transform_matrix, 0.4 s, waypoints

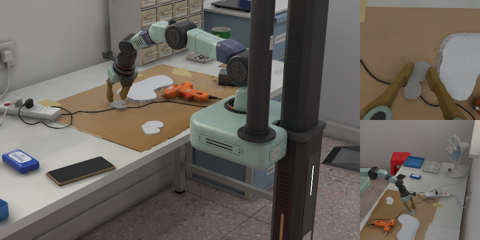R 575 -34 31, 47 -17 -87, -34 -94 0, 28. Camera -730 1245 693, 58 -72 -38, -78 -63 0
matrix: 0.814 -0.340 0.470 0.575 -0.294 -0.940 -0.170 -0.034 0.500 0.000 -0.866 0.031; gripper: 0.028

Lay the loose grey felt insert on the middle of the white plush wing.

matrix: 0.814 -0.340 0.470 0.575 -0.294 -0.940 -0.170 -0.035 0.500 0.000 -0.866 0.020
